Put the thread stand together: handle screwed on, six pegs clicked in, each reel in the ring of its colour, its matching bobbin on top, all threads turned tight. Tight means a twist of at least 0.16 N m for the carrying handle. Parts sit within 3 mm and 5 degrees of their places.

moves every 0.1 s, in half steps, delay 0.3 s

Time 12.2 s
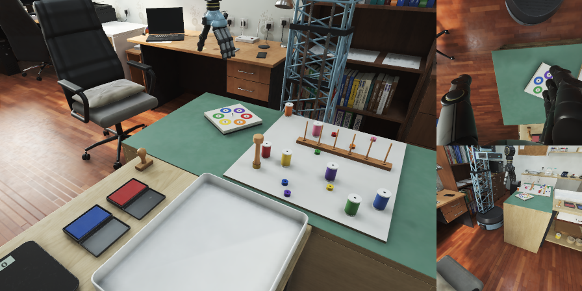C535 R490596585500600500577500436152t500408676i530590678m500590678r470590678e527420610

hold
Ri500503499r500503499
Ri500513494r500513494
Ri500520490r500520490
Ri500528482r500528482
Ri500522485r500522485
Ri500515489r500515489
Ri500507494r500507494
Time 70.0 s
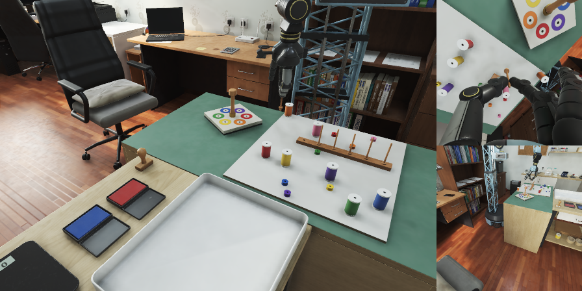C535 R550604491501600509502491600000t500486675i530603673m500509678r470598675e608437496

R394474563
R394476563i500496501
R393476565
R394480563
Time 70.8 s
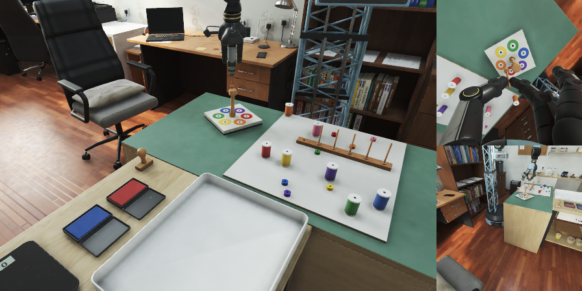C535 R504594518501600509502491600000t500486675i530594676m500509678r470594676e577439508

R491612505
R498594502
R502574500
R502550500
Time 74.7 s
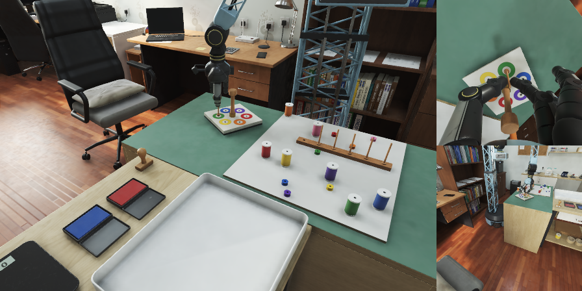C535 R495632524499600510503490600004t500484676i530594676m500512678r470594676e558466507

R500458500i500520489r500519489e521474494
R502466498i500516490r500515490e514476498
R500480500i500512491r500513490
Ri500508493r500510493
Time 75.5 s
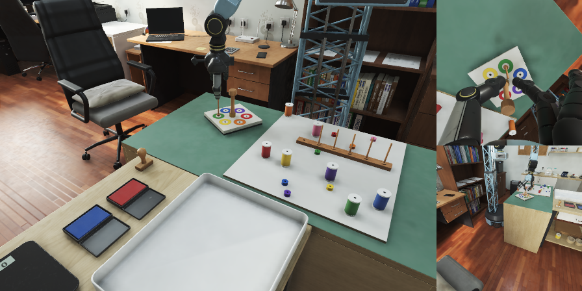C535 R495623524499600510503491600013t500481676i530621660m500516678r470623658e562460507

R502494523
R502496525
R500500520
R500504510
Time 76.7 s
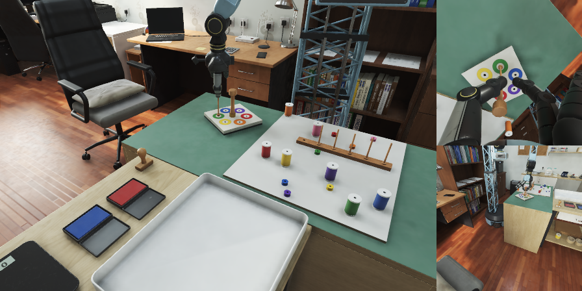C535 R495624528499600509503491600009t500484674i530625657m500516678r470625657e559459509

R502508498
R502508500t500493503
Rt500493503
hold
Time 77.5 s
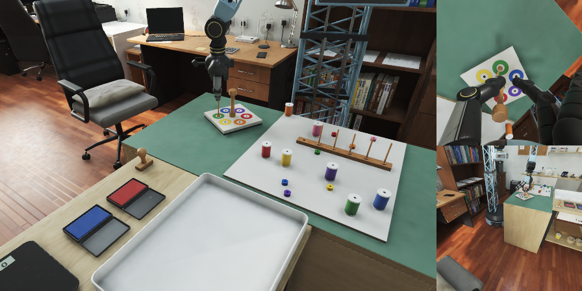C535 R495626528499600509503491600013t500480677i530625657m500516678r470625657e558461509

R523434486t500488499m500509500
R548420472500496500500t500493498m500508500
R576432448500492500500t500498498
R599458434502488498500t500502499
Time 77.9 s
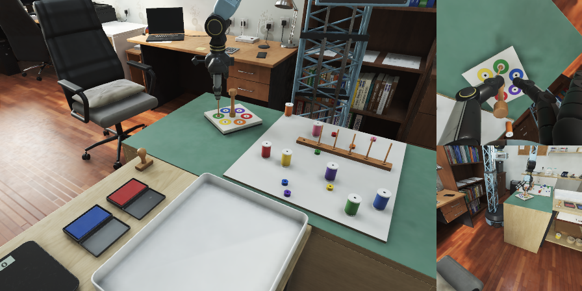C535 R496623528499600509503491600019t500476678i530625657m500518678r470625657e560458509

R610484428502486498500m500501500
R614498427500484498500
R614508427500482498500
R612512426500482498500
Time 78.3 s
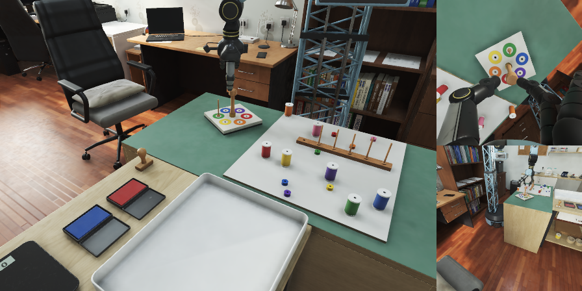C535 R510609518498600509498491600033t500470676i530625657m500526678r470625657e575445505

R615514425500480498500
R612512426500480500500
R612512428500480500500
R612512426500480500500
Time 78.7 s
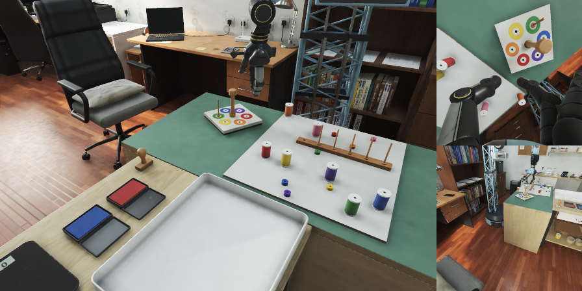C535 R538611501498600509484491598032t500471676i530625657m500526678r470625657e597440497

R613512424500482498500
R612514426498484498500
R608516430498486498500
R601520434500488500500
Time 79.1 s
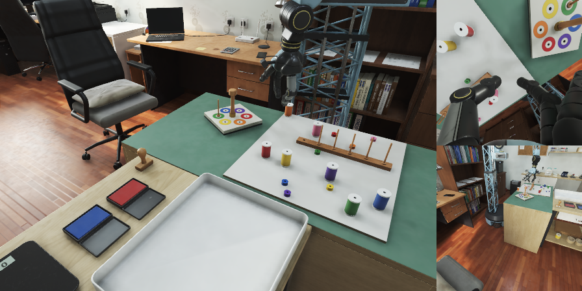C535 R562613485496600509469490595032t500471676i530625657m500526678r470625657e617441491

R583526445500492500500
R562530460498494500500
R530530481
R507526493
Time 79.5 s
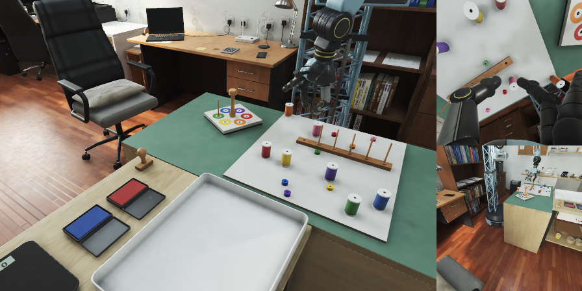C535 R584617471496600509460490591032t500471676i530625657m500526678r470625657e635446488

hold
R500504502
hold
hold
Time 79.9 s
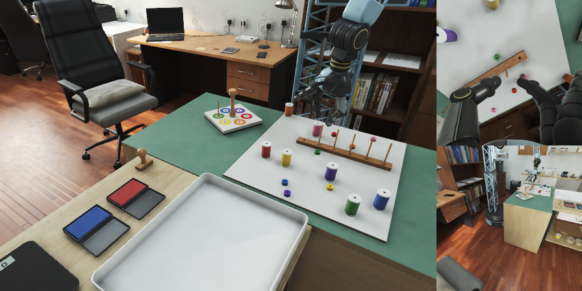C535 R590622467496600508459491591032t500471676i530625657m500526678r470625657e636449486

hold
hold
hold
hold
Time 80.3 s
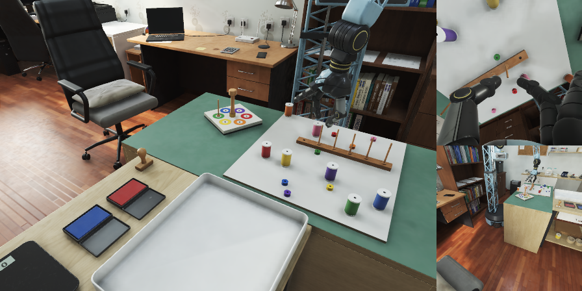C535 R590623467496600508459491591032t500471676i530625657m500526678r470625657e635449486

hold
R500512500t500503500m500497500
R502526498t500505500m500495500
R502538498
R502540498t500505500m500495500
R502532500t500505500m500495500
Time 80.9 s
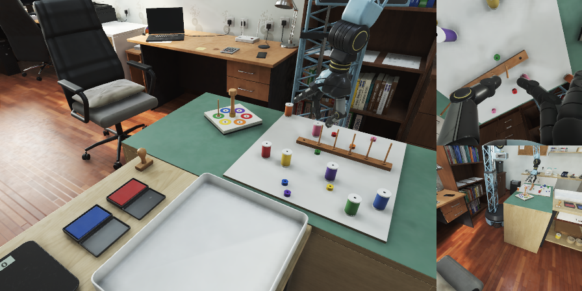C535 R590624467496600508459491591031t500472676i530625657m500526678r470625657e635450485

R500520500500500500500m500495500
Rt500505500m500495500
Rt500504500m500495500
Rt500504500m500495500
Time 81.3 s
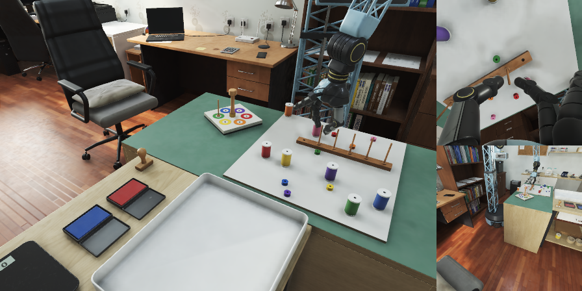C535 R590632467496600508458491591020t500477676i530625657m500520678r470625657e633456483

Rt500504500m500495500
Rt500504500m500495500
Rt500504500m500495500
Rt500504500m500495500
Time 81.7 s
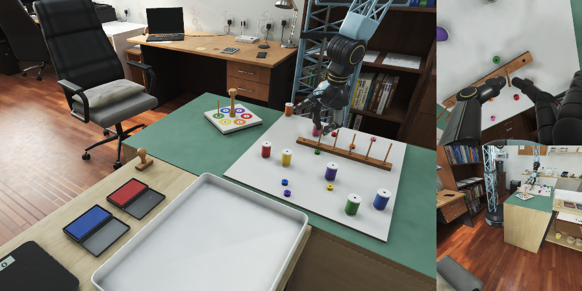C535 R590633467496600508458491591008t500482676i530625657m500513678r470625657e633457482

Rt500503499i500499501m500494497r500499501
Rt500507496i500495504m500487493r500495504
Rt500511494i500491507m500481490r500493506
R500498500r500493506
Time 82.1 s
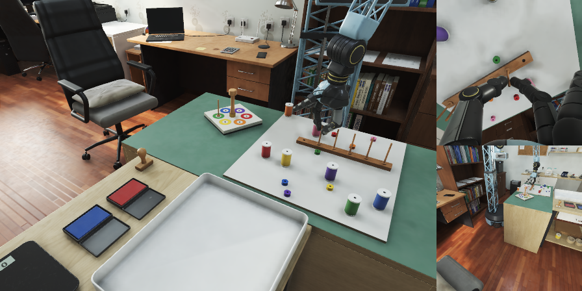C535 R590632467496600508458491591002t500485676i530625657m500511679r470625657e633457482

R500486500t500512495i500492506r500492506
R498470502i500492506r500492506
R482446511t500511496i500492505r500492506
R460428521500496500500i500492505r500492505
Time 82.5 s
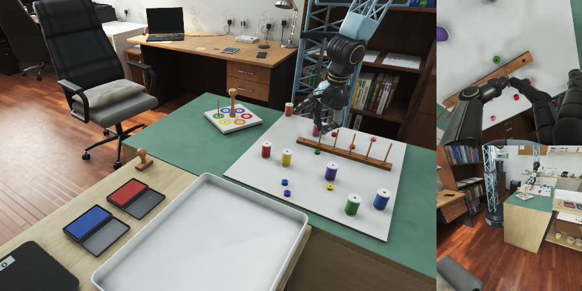C535 R590632467496600508458491591000t500486675i530617663m500509677r470618663e633456483

R429436534500490500500i500492505r500492505
R407456547502484498500i500492505
R393474554502480498500i500492505r500494503
R389484556500478500500
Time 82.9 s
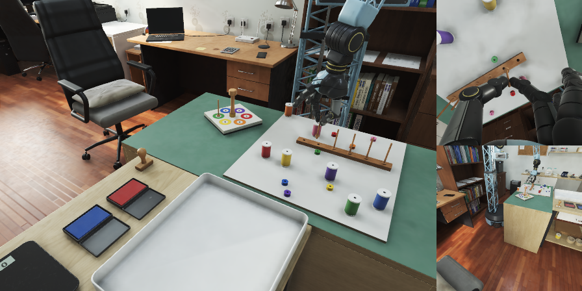C535 R585620470496600508456491590000t500486675i530607670m500509677r470608670e629445488

R388490558500476500500i500496502r500495502
R391494556500474500500r500495502
R391496554500474500500r500495502
R389498556500474500500
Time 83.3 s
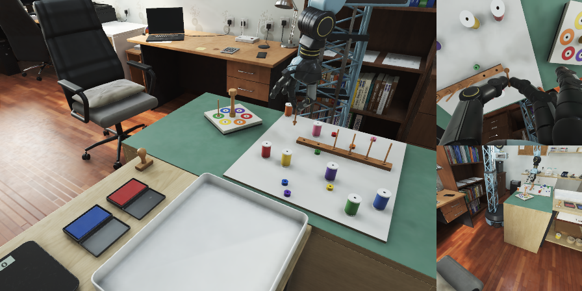C535 R565615479495600507445491583000t500486675i530599675m500509677r470602673e613441492

R389498556500474500500i500498500r500497501
R391498556500474500500
R391504556500476500500
R393510554500480500500
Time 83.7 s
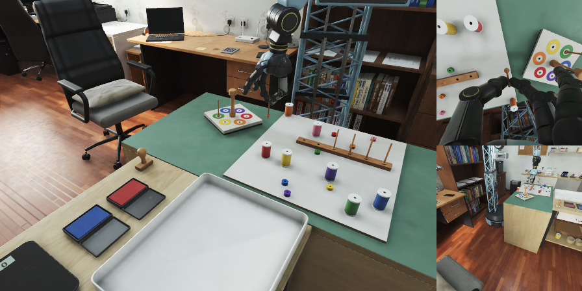C535 R538614492494600506428491569000t500486675i530597676m500509677r470596676e586440502

R400522551500484500500
R411532545500486500500
R437544534500492502500
R462548518
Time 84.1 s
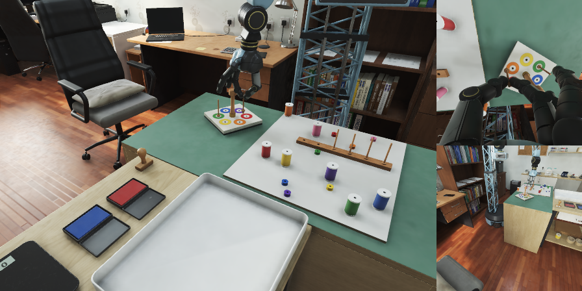C535 R515616504493600506418491556000t500486675i530595676m500509677r470594676e567444512

R484540507
R495526503
R500510500
hold
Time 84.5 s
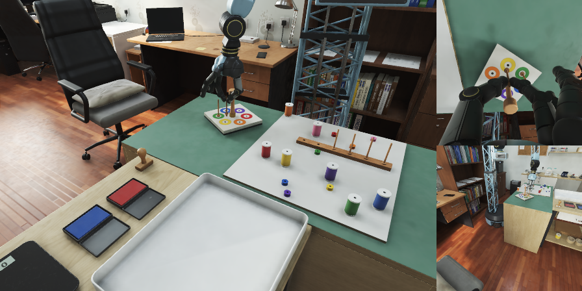C535 R504624510493600505415491552000t500486675i530595676m500509677r470594676e558451515

hold
hold
hold
hold
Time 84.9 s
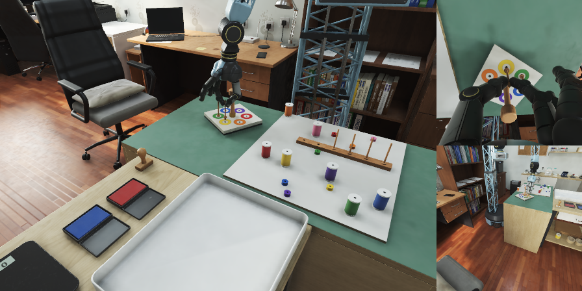C535 R503627510492600505415491552000t500486675i530595676m500509677r470594676e556453515

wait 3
R500502500
R500506500
R498510500
R498510500
R500508500
R502506500
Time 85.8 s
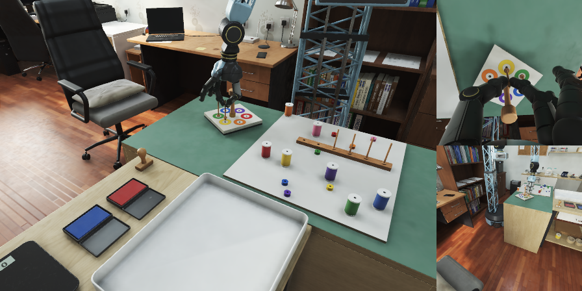C535 R503628510492600505415491552000t500486675i530595676m500509677r470594676e556454515

R502508500
R500508500
R500508500
R500510500
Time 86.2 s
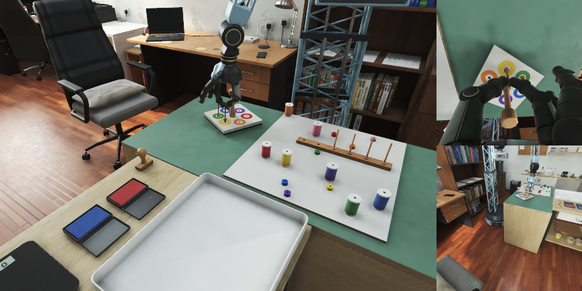C535 R503630510492600505415491552000t500486675i530595676m500509677r470594676e555456515

R500510500
hold
hold
hold
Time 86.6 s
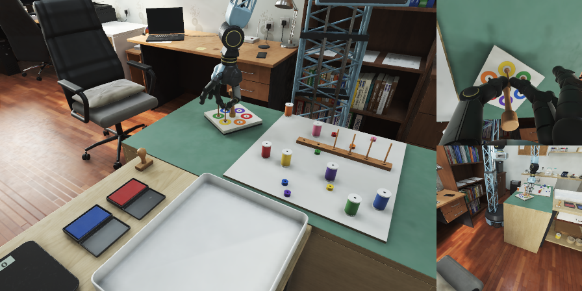C535 R503631510492600505415491552000t500486675i530595676m500509677r470594676e554457515

R500504502t500506498m500491497
R500502502t500501500m500499500
Rt500499500m500501500
R502502500t500499500
Rt500499500m500500499
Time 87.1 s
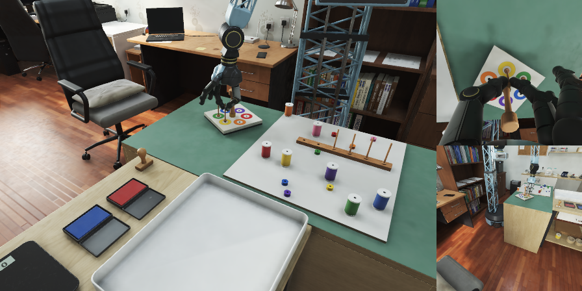C535 R503631510492600505415491552000t500486675i530595676m500510678r470594676e554457515

R500500500t500498500i500502499m500501500r500502499
R500496502t500496500m500503500
R500492500t500495500m500504500
R500478500t500497500i500504498r500505498
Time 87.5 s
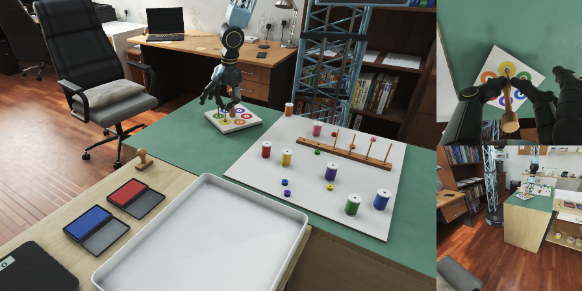C535 R503631510492600505415491552004t500485676i530595676m500512678r470594676e554457515

R500464500t500499500i500516492r500514493
R500460500i500520488m500502500r500517491
R500466500r500516490
R500480498i500513490r500515489
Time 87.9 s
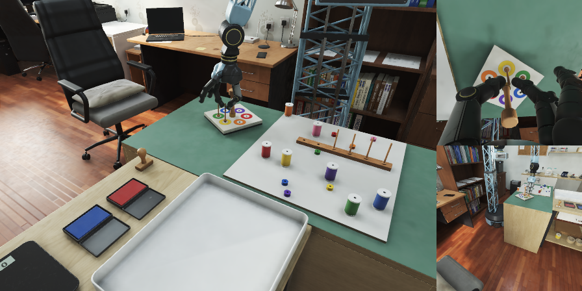C535 R503627510492600505415491552011t500481676i530601673m500515678r470601673e556453515

Ri500510493r500512491
hold
Ri500503497r500504496
R498500502
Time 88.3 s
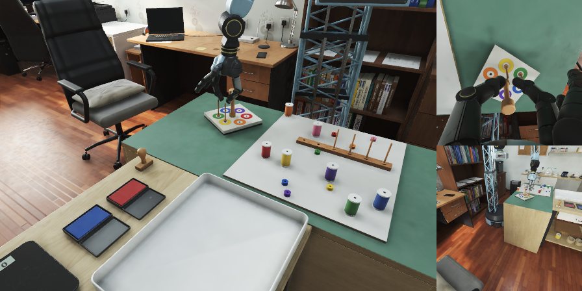C535 R503622510492600505415491552013t500481676i530621660m500517678r470620661e558449516

R491496507i500502498r500501499
R482494511i500505496
R482496511i500505496
R486502510
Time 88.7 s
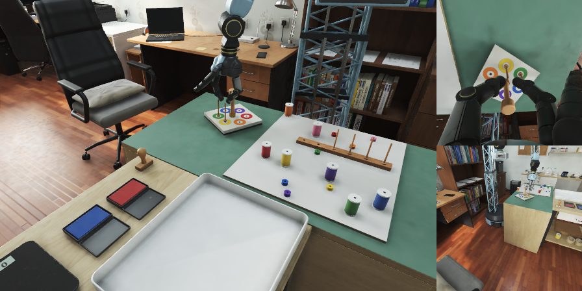C535 R502622510492600505415491552013t500481676i530620661m500517678r470624657e558450516

R493506505
R498508502
R500508500
R502510500
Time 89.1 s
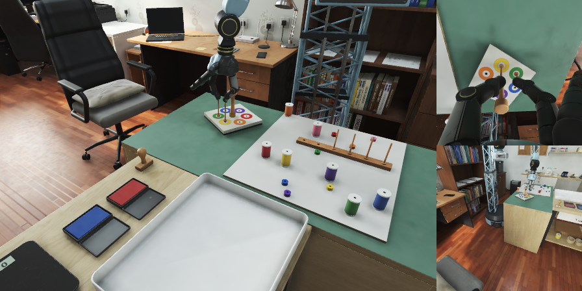C535 R499622512492600505415491552013t500481676i530624658m500517678r470625657e556450517

R502514500t500499501
R504516499
R504518499t500496502
R504518499t500493503
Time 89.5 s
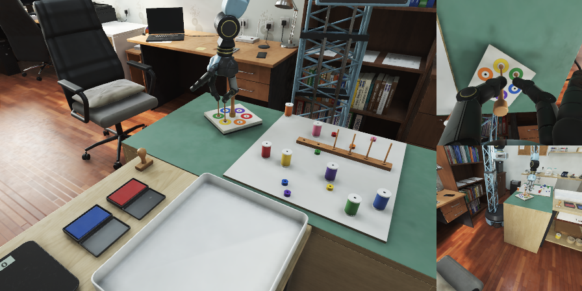C535 R499623512492600505415491552010t500484674i530623658m500517678r470625657e555451517

R502514500t500492504
Rt500491504
Rt500490505
Rt500489505
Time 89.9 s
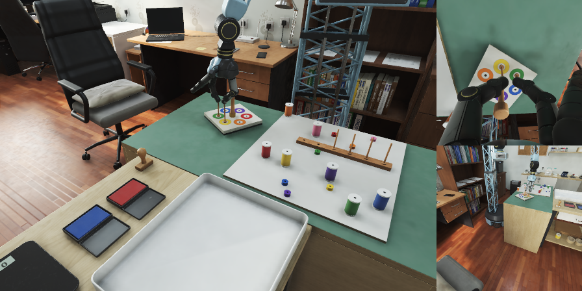C535 R499625512492600505415491552007t500486673i530623658m500517678r470625657e554452517

R504510499t500486505m500502500
R506498499t500482504m500505500
R513484494t500477503m500509500
R543474477502492500500t500478502m500508500
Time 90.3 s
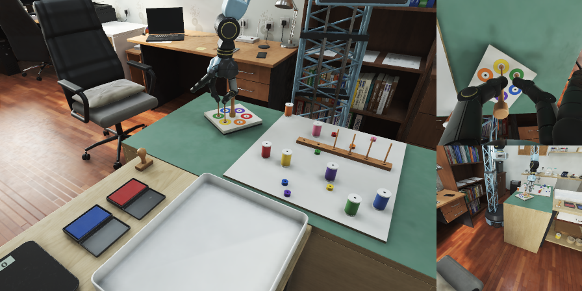C535 R499625512492600505415491552009t500485675i530623658m500517678r470625657e554452517

R578468459500484500500t500494499
R605474445500478500500t500504498
R614484443500472500500t500509498
R616494441502466500500
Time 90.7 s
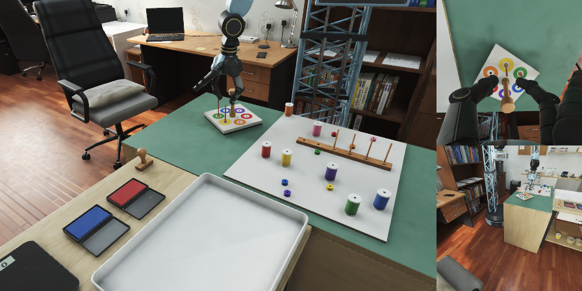C535 R508620508492600504412491547040t500462678i530623658m500525678r470625657e561446515

R618496439500462500500
R618496439500458498500
R616496441500458498500
R616500439500458498500
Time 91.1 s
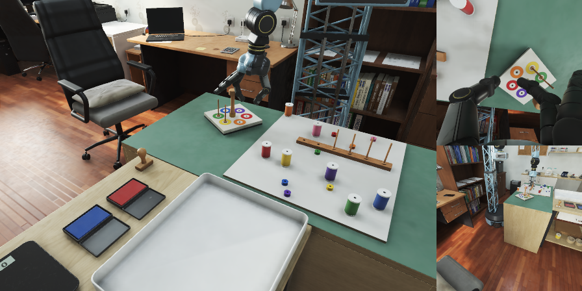C535 R533618495491600502404490525033t500470676i530623658m500526678r470625657e575440508

R616498439500456500500
R616498439500456500500
R616498441500460498500
R616498439500462498500
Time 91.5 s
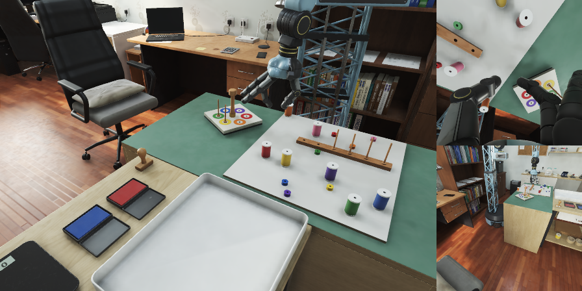C535 R554617484491600500400491498032t500471676i530623658m500526678r470625657e586438503

R616500439500464500500
R612502442500468500500
R605508447500474500500
R583516458498484498500
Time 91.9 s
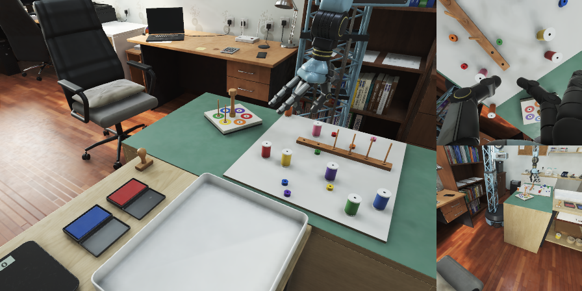C535 R579617471491600498406491468032t500471676i530623658m500526678r470625657e604437497

R560522468498490498500
R529524483
R511524496
R500514500
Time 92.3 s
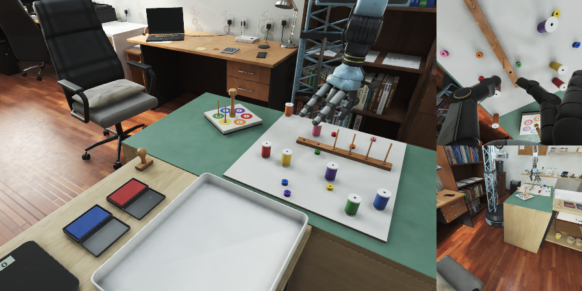C535 R599619461492600496412491453032t500471676i530623658m500526678r470625657e621439492

hold
hold
hold
hold
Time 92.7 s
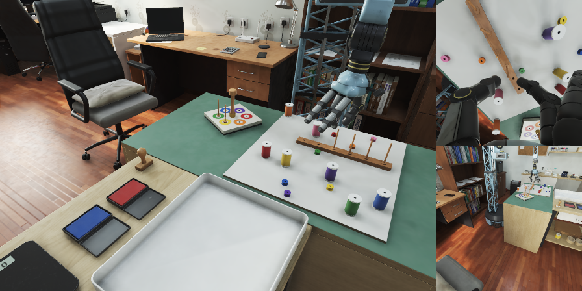C535 R602623460492600496413491452032t500471676i530623658m500526678r470625657e623443490

hold
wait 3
R500512500t500504500m500497500
R500526500t500505500m500495500
R500538500t500505500
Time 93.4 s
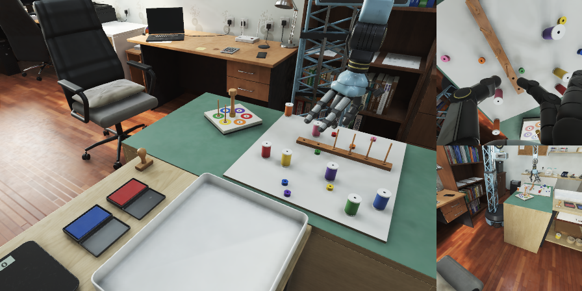C535 R602623460493600496413491452032t500471676i530623658m500526678r470625657e623443490

R502540500t500505500m500495500
R502532502t500505500m500495500
R500520500t500505500
Rt500505500m500495500
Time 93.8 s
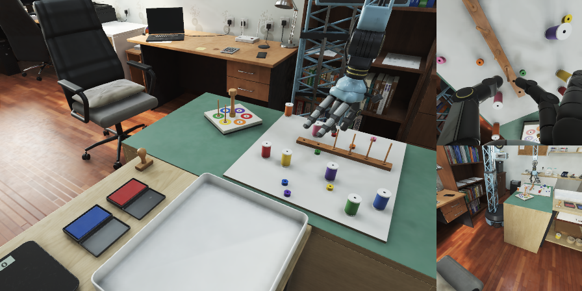C535 R602629459493600496413491452023t500475676i530623658m500522678r470625657e622447488

Rt500505500m500495500
Rt500505500m500495500
Rt500505500m500495500
Rt500505500m500495500
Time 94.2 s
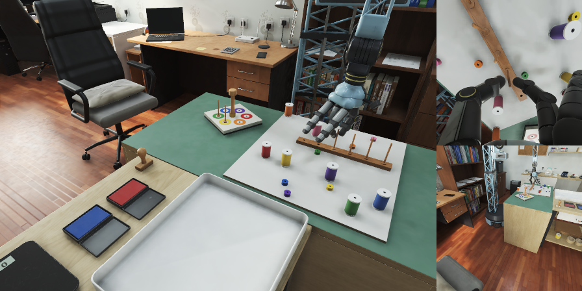C535 R602633460493600496413491452011t500481676i530623658m500516678r470625657e621451486

Rt500505500m500495500
Rt500501499m500499499
Rt500505497i500499500m500492496r500497502
Rt500509496i500496504m500485493r500493506
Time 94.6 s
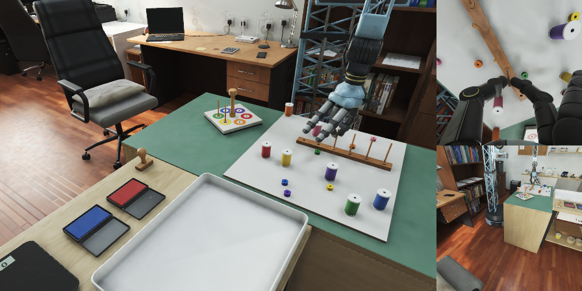C535 R602633460493600496413491452003t500486676i530623658m500512679r470625657e621451486

Rt500512495i500492506m500481491r500493506
R500498500i500492506m500482492r500492506
R500484500i500492506r500492506
R495468503i500492505r500492506
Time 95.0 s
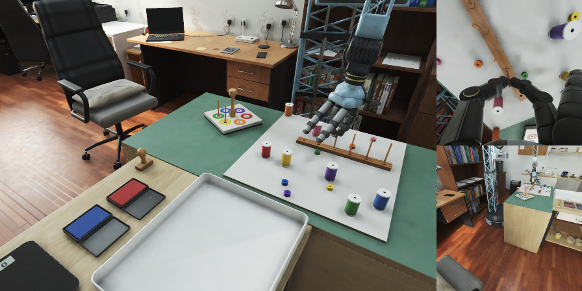C535 R602633460493600496413491452000t500487675i530619662m500510677r470621660e621451486

R473452518i500492505r500492505
R443446535i500493504r500492505
R414458552i500492505r500492505
R398476563i500493504r500492505
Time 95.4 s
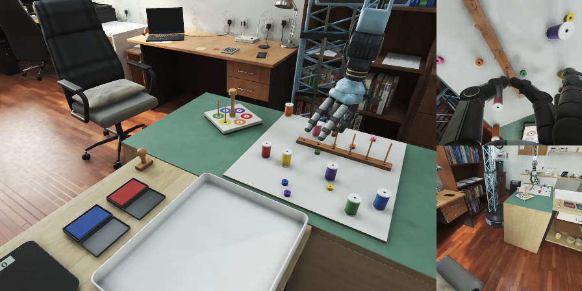C535 R601628460492600495413491452000t500487675i530609669m500510677r470611667e621448487

R391490566
R389498568
R389502568i500498501
R389502568
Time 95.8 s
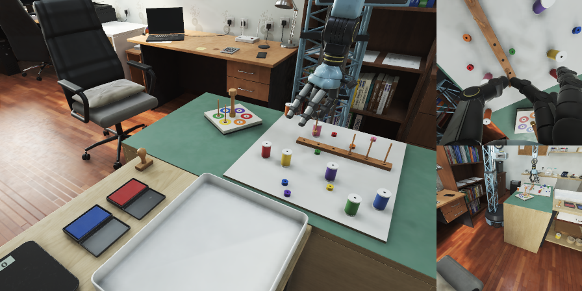C535 R580620473492600495413491452000t500487675i530600674m500510677r470601674e601439497

R389504568
R391504568
R391504566
R391504566
